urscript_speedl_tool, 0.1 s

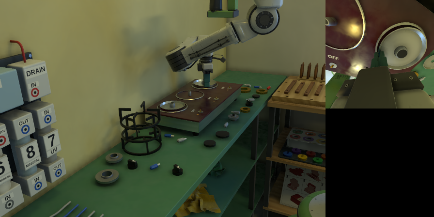R 204 548 1713, 0 100 0, -6 0 100, 5. Base. Camera 658, -2 37 93, 100 6 0

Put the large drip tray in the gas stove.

speedl(in_tool([-0.002, -0.001, 0.007, 0.00, 0.00, 0.00]), a=5)
rq_move(255)
set_base([0.000, 0.000, 0.00])
